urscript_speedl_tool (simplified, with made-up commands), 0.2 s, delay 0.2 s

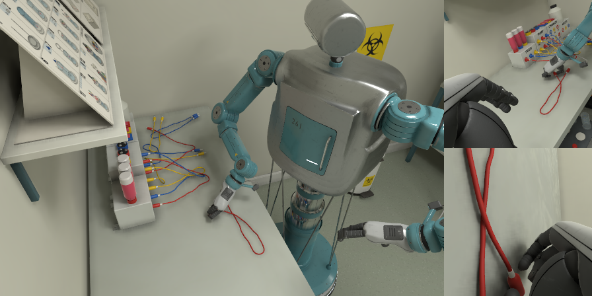R -40 978 799, -49 85 21, -41 -1 -91, 16, tips 16 25 106, 17 68 108, 6 44 74. L 374 727 497, -9 92 37, 98 15 -15, 96, tips 15 12 123, 21 -106 124, 4 -106 125. Base. Camera 978, 0 64 77, 100 0 0

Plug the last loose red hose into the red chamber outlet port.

right: speedl(in_tool([0.012, -0.017, -0.005, -0.01, 0.01, -0.06]), a=5)
right: rq_move(235)
right: set_thumb([0.003, 0.005, 0.001])
right: set_index([0.003, -0.009, 0.000])
right: set_middle([0.000, 0.000, 0.000])
left: speedl(in_tool([0.000, 0.000, 0.000, 0.00, 0.00, 0.00]), a=5)
left: rq_move(0)
left: set_thumb([0.000, 0.000, 0.000])
left: set_index([0.000, 0.000, 0.000])
left: set_middle([0.000, 0.000, 0.000])
set_base([0.000, 0.000, 0.00])
